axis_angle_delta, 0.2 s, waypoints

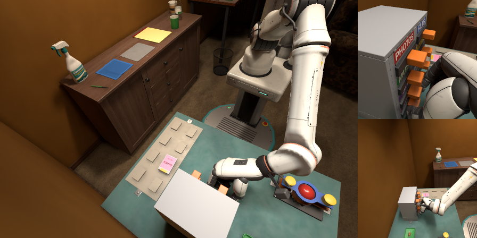R 762 180 72, 51 5 -86, 10 -99 0, 9, tips 21 44 177, 23 88 178, 8 62 106, -14 57 94, -30 56 84. Base. Camera 939 200 719, -46 -43 -78, -61 79 -7

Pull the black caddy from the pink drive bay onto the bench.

position: 0.0 0.0 0.0; gripper: 0.0; thumb: 0.2 1.7 -0.5; index: 0.2 -1.7 -0.6; middle: 0.1 0.0 -0.2; ring: 0.0 0.0 -0.2; little: 0.0 0.0 -0.2
base: 0.0 0.0 0.0
